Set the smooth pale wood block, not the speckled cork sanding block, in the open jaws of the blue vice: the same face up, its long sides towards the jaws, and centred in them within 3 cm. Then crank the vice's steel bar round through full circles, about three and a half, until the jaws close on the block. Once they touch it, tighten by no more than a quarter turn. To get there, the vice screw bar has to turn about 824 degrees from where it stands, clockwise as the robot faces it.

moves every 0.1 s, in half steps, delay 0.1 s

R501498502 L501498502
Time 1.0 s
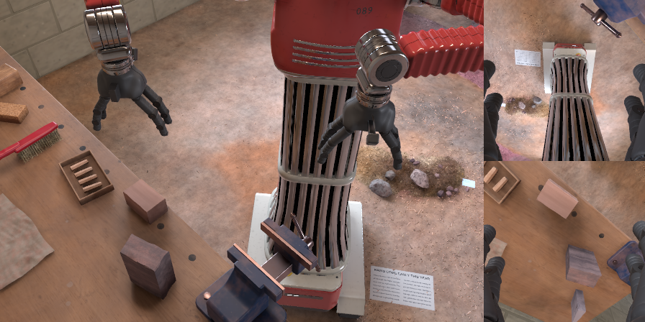C548 R441682446500600500599500486126t518426647i518574647m482574647r482426647e426602524 L559682419500600500401500513126t518574647i518426647m482426647r482574647e639626438

R499502504493486498500
R497510511485462494500
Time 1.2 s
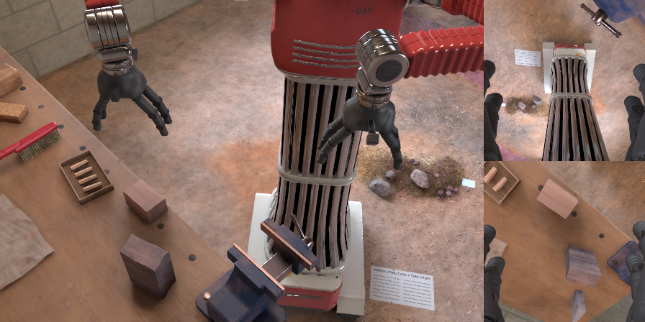C548 R441682446500600499599500489126t518426647i518574647m482574647r482426647e426602525 L559682419500600500401500513126t518574647i518426647m482426647r482574647e639626438

R493520517478446492500
R493528517477442495500
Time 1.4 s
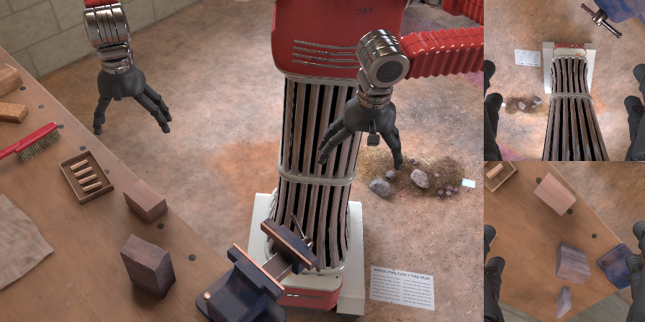C548 R440684448504600492600497509126t518426647i518574647m482574647r482426647e421609531 L559682419500600500401500513126t518574647i518426647m482426647r482574647e639626438

R494538515477442499500
R496544512478442503500
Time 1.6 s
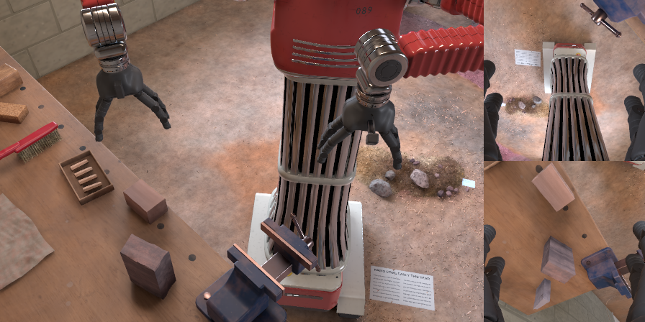C548 R440688449507598484595498530126t518426647i518574647m482574647r482426647e418618537 L559682419500600500401500513126t518574647i518426647m482426647r482574647e639626438

R496544508479446507500
R496544506482450508500
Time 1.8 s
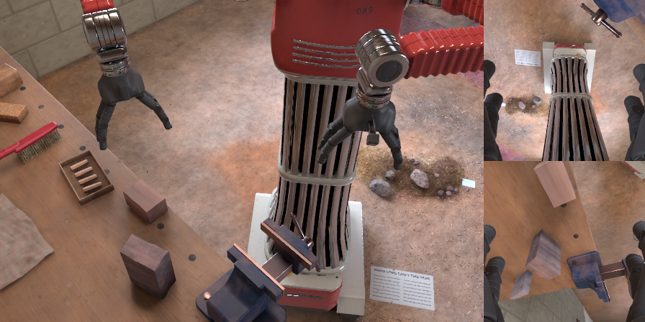C548 R439693449509597479588502548126t518426647i518574647m482574647r482426647e415627541 L559682419500600500401500513126t518574647i518426647m482426647r482574647e639626438

R497548505482452510500e491562522
R499550503484452514500e498520518
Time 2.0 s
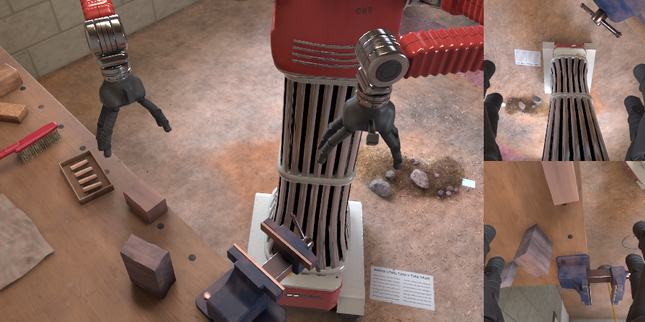C548 R439699450510596474578509563126t518426647i518574647m482574647r482426647e414634544 L559682419500600500401500513126t518574647i518426647m482426647r482574647e639626438

R499552503485448518500
R499556503486446522500
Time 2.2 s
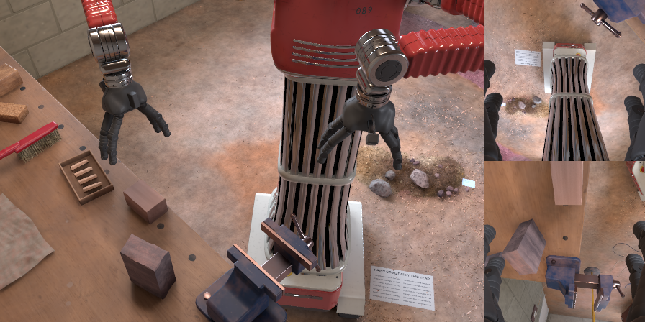C548 R439704449509595470564517575126t518426647i518574647m482574647r482426647e414634545 L559682419500600500401500513126t518574647i518426647m482426647r482574647e639626438

R498556501489448523500
R497556499489450525500
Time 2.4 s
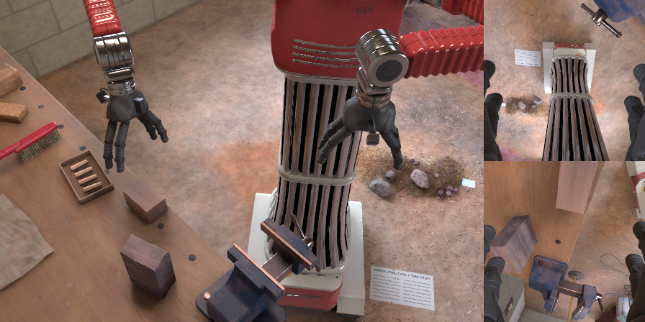C548 R439710449508594468547525585126t518426647i518574647m482574647r482426647e413635545 L559682419500600500401500513126t518574647i518426647m482426647r482574647e639626438

R497556499492448526500
R499550498494448527500
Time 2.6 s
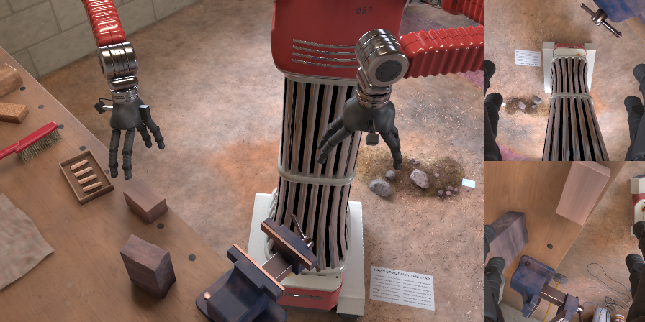C548 R438717449505594466528531591126t518426647i518574647m482574647r482426647e413639545 L559682419500600500401500513126t518574647i518426647m482426647r482574647e639626438

R501546496498450530500
R501544496499448534500
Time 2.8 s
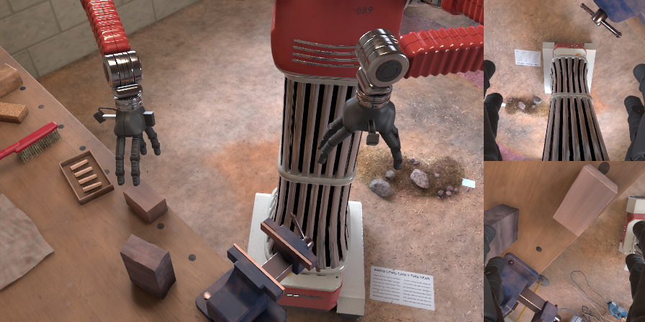C548 R438721448502594466507534594126t518426647i518574647m482574647r482426647e413645544 L559682419500600500401500513126t518574647i518426647m482426647r482574647e639626438

R501542497501448535500
R499534498503450535500
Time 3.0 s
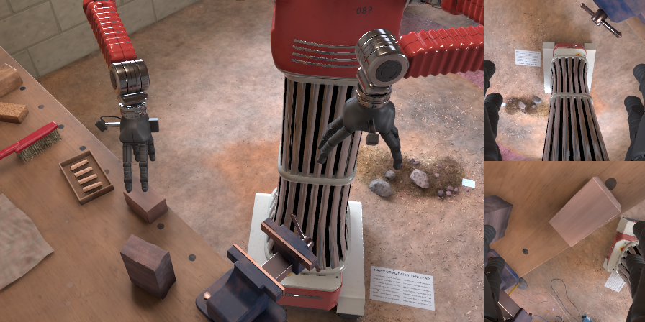C548 R438726448496594466484533593126t518426647i518574647m482574647r482426647e413654544 L559682419500600500401500513126t518574647i518426647m482426647r482574647e639626438

R502528499508450535500
R503522501513448538500
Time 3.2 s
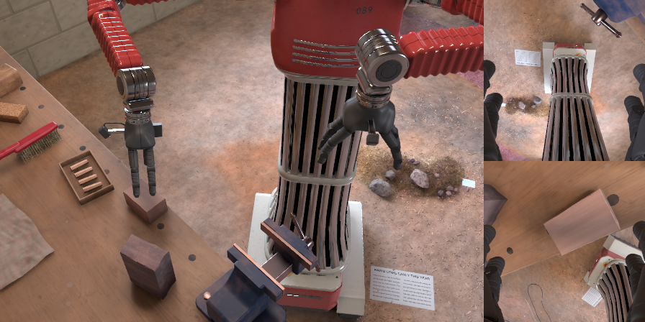C548 R438730448490594467464528589126t518426647i518574647m482574647r482426647e414661543 L559682419500600500401500513126t518574647i518426647m482426647r482574647e639626438

R503514501515448539500
R501506502518450540500
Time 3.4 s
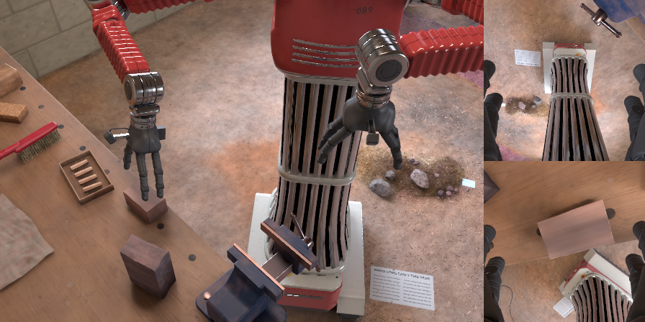C548 R438732448483594470445517582126t518426647i518574647m482574647r482426647e415667541 L559682419500600500401500513126t518574647i518426647m482426647r482574647e639626438

R503502501518456534500
R503498501511474520500
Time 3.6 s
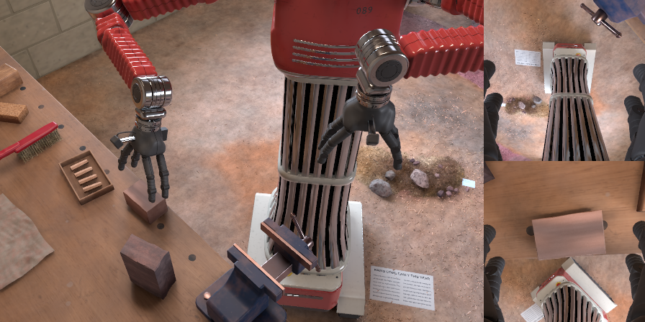C548 R438732448476593472430503572126t518426647i518574647m482574647r482426647e416672538 L559682419500600500401500513126t518574647i518426647m482426647r482574647e639626438

hold
hold
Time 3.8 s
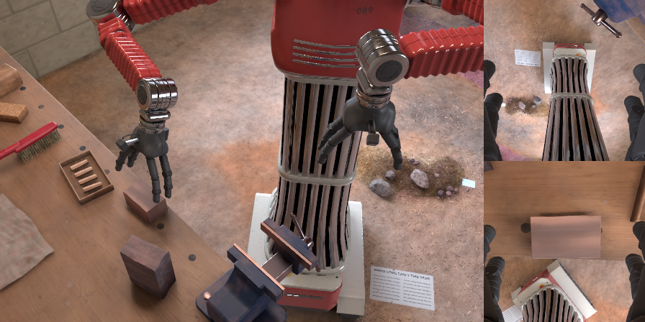C548 R438732448474593473428500569126t518426647i518574647m482574647r482426647e416672537 L559682419500600500401500513126t518574647i518426647m482426647r482574647e639626438

R501498502500502500500
R500498500
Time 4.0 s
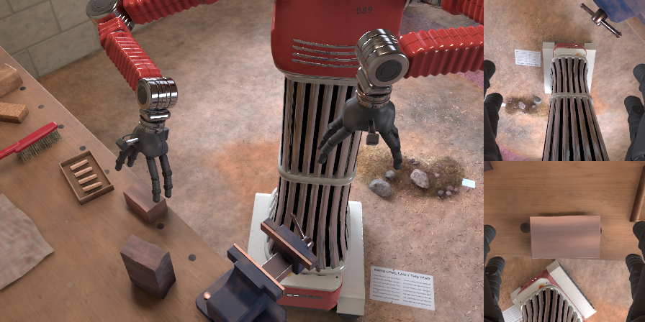C548 R438732448474593473428500569126t518426647i518574647m482574647r482426647e416672537 L559682419500600500401500513126t518574647i518426647m482426647r482574647e639626438

R497506499
R492524494
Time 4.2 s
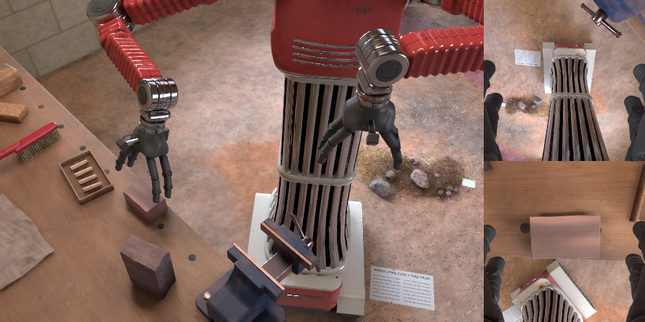C548 R438733448474593473428500570126t518426647i518574647m482574647r482426647e417673537 L559682419500600500401500513126t518574647i518426647m482426647r482574647e639626438

R488540489
R485548486
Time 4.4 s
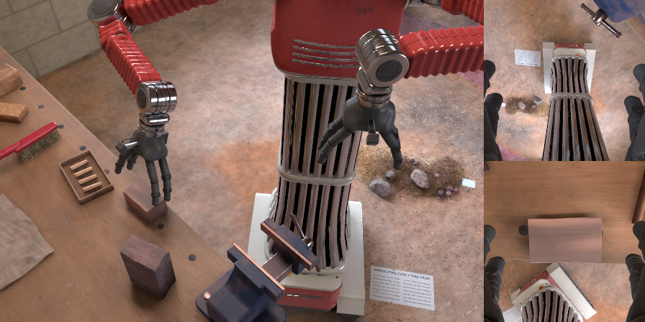C548 R436737446474593473428500570126t518426647i518574647m482574647r482426647e417675536 L559682419500600500401500513126t518574647i518426647m482426647r482574647e639626438

R487546487
R488536489
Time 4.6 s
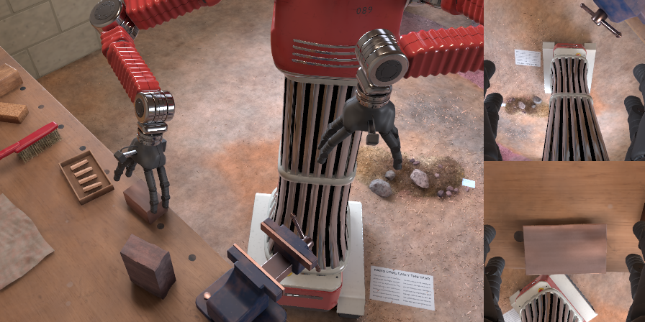C548 R435742445474593473428500570126t518426647i518574647m482574647r482426647e418678536 L559682419500600500401500513126t518574647i518426647m482426647r482574647e639626438

R492524494
R496510499
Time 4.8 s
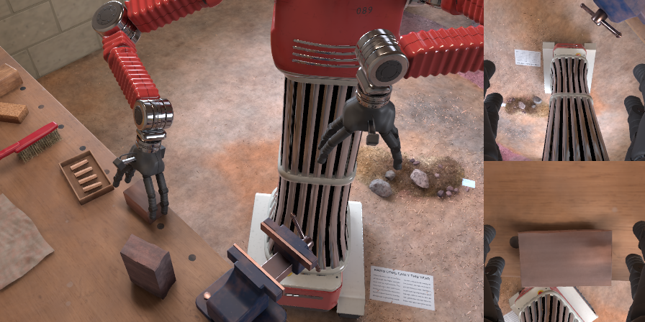C548 R434745444474593473428500570126t518426647i518574647m482574647r482426647e419680535 L559682419500600500401500513126t518574647i518426647m482426647r482574647e639626438

hold
hold
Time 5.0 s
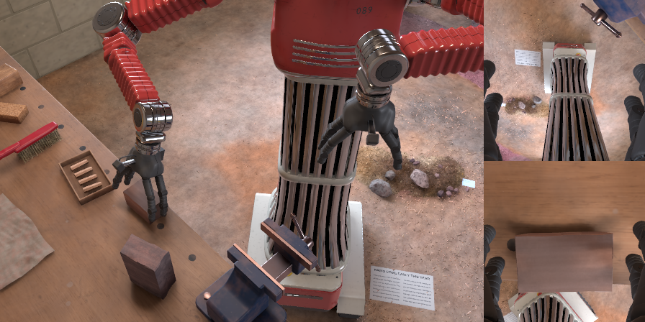C548 R434746444474593473428500570126t518426647i518574647m482574647r482426647e419680535 L559682419500600500401500513126t518574647i518426647m482426647r482574647e639626438

hold
hold
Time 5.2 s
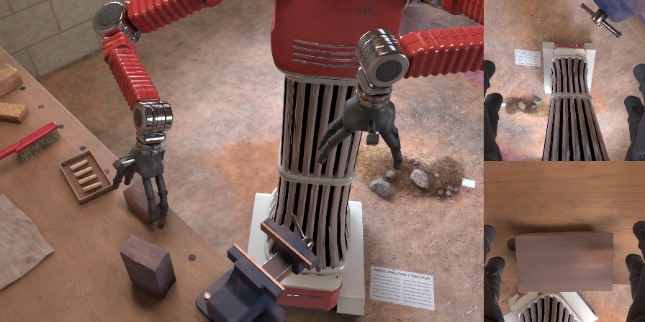C548 R434746444474593473428500570126t518426647i518574647m482574647r482426647e419680535 L559682419500600500401500513126t518574647i518426647m482426647r482574647e639626438

R500496500
R500494500
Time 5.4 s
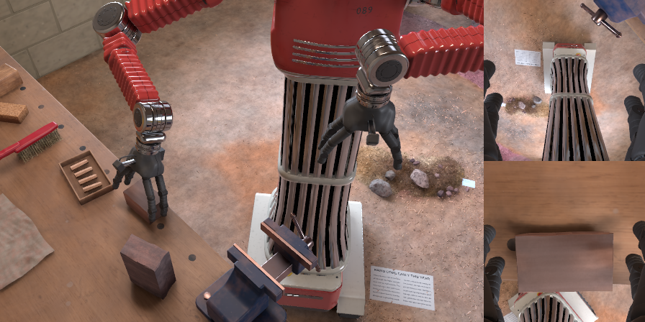C548 R434746444474593473428500570126t518426647i518574647m482574647r482426647e419680535 L559682419500600500401500513126t518574647i518426647m482426647r482574647e639626438

R501494502
hold
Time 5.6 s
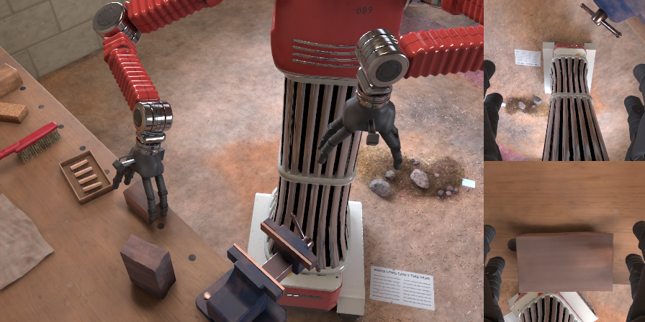C548 R434745444474593473428500570126t518426647i518574647m482574647r482426647e419680535 L559682419500600500401500513126t518574647i518426647m482426647r482574647e639626438

hold
hold
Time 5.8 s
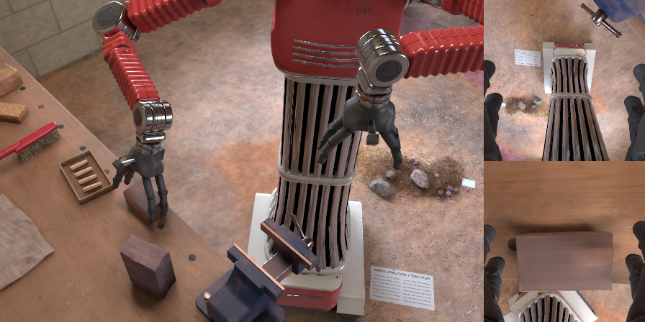C548 R434745444474593473428500570126t518426647i518574647m482574647r482426647e419680535 L559682419500600500401500513126t518574647i518426647m482426647r482574647e639626438

Rt500489495i500511495m500498499r500502499
Rt500485492i500516492m500488503r500512503
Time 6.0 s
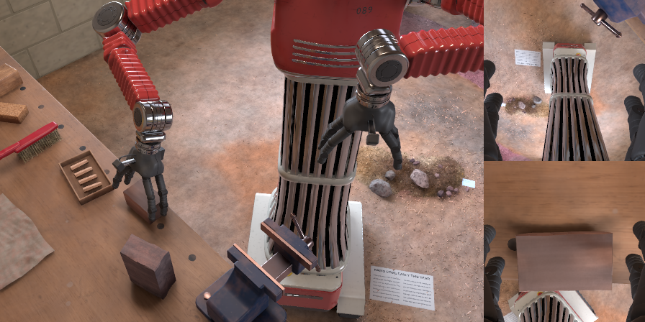C548 R434745444474593473428500570126t518424646i518576646m482573647r482427647e419680535 L559682419500600500401500513126t518574647i518426647m482426647r482574647e639626438

Rm500480506r500520506
Rm500480505r500520505
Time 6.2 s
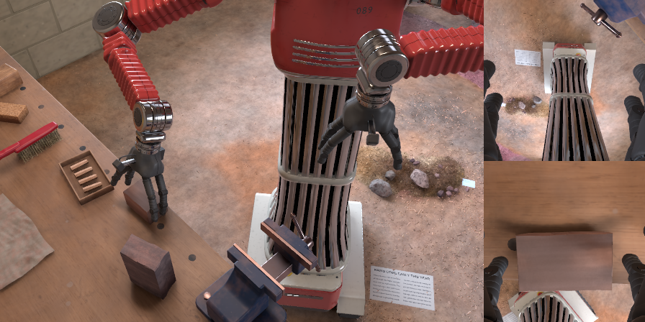C548 R434745444474593473428500570126t518412639i518588640m482560650r482440650e419680535 L559682419500600500401500513126t518574647i518426647m482426647r482574647e639626438

Rm500479503r500521503
Rm500483501r500517501
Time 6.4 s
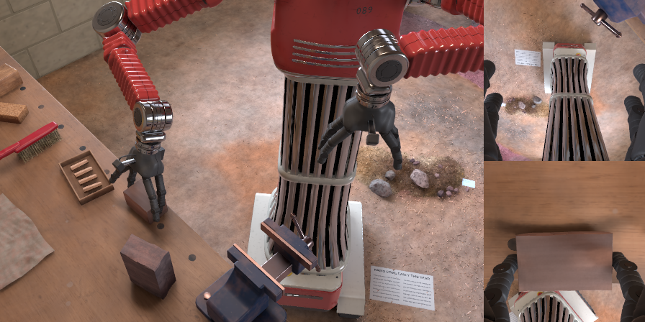C548 R434745444474593473428500570126t518411639i518589639m482555651r482445651e419680535 L559682419500600500401500513126t518574647i518426647m482426647r482574647e639626438

Rm500479501r500521501
hold
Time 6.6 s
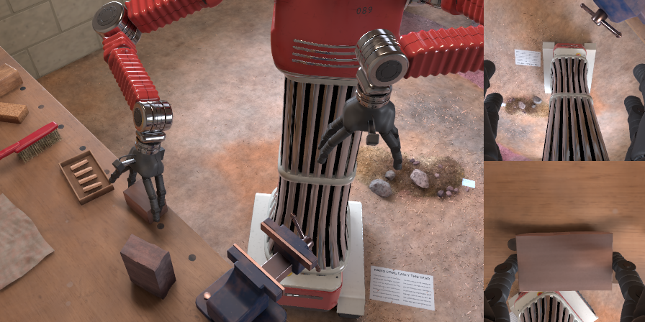C548 R434745444474593473428500570126t518411639i518589639m482554651r482446651e419680535 L559682419500600500401500513126t518574647i518426647m482426647r482574647e639626438

hold
R502478499 L501522504497494505500
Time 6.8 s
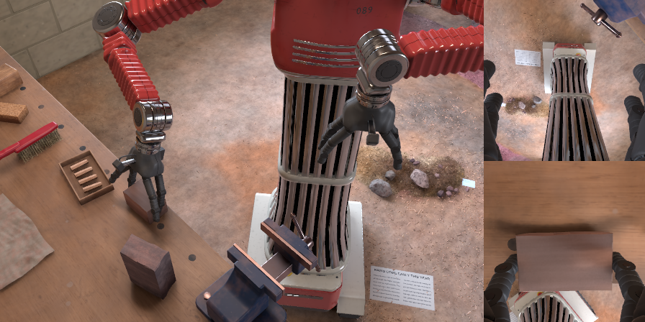C548 R434745444474593473428500570126t518411639i518589639m482554651r482446651e419680535 L559682419500600500401500513126t518574647i518426647m482426647r482574647e639626438

R505456496 L501548504497488509500
R514430491 L506572506497482516500
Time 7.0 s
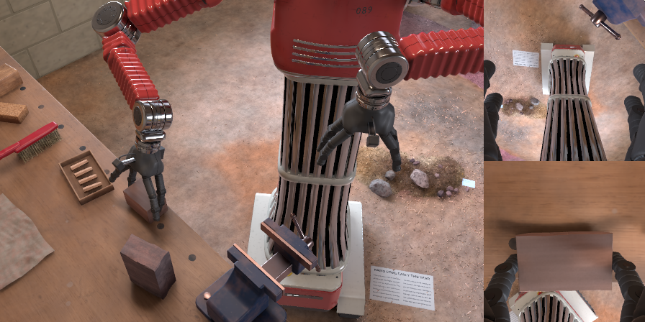C548 R434742444474593473428500570126t518411639i518589639m482554651r482446651e419678535 L559687419497600499400497509126t518574647i518426647m482426647r482574647e641629438

R523418486 L506580506496480518500
R535410478500502500500 L507584508494478521500
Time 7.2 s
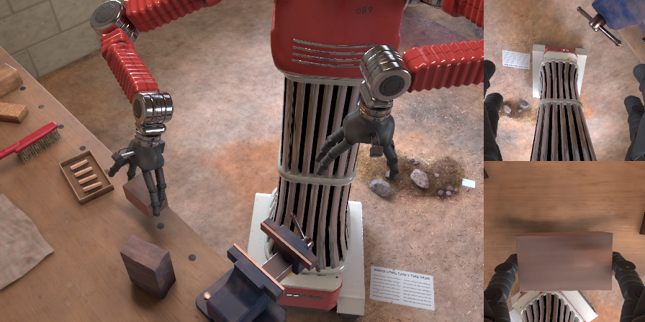C548 R436734442474593473428500570126t518411639i518589639m482554651r482446651e418677533 L559696420491600497400491502126t518574647i518426647m482426647r482574647e645634438

R544408468 L505578509494476521500
R556414460500502500500 L504572507494476521500
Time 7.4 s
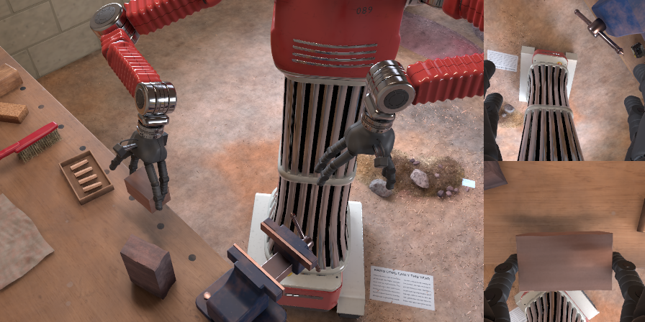C548 R441725439474593473429500570126t518411639i518589639m482554651r482446651e420679528 L559704421484598494402483494126t518574647i518426647m482426647r482574647e650640439

R565424455 L506566506496478520500
R572434451500502500500e531512403 L506560506496478520500
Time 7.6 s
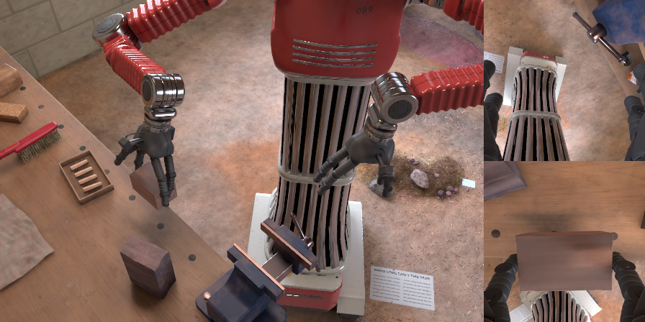C548 R447717434473593473429500571126t518411639i518589639m482554651r482446651e423682519 L560712421477597491404476487126t518574647i518426647m482426647r482574647e653645440

R577442447e528484400 L505554509496476518500e534536512
R578450444e528466400 L505548509498478518500
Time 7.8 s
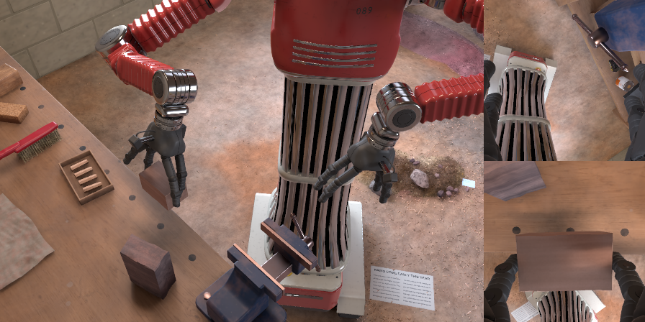C548 R455711429473593474430500571126t518411639i518589639m482554651r482446651e426681508 L560718421472595487407470479126t518574647i518426647m482426647r482574647e657649442

R582458443e531458403 L503544509498478518500
R582466443499502498500e537456408 L504542507497478516500
